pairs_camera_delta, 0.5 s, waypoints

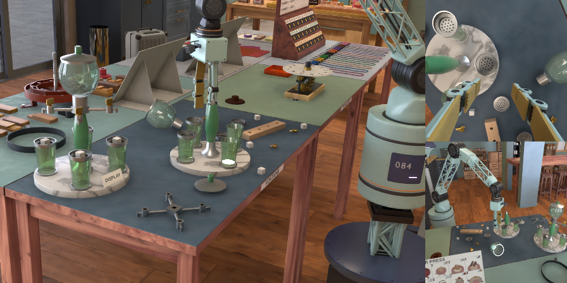R -26 -124 1970, -6 93 35, -46 -34 82, 78. Camera 738, 5 -93 -36

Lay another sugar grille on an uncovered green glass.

position x=+90 y=-9 z=+170 rotation rx=+0.2 ry=+0.2 rz=-0.5 grip=+13
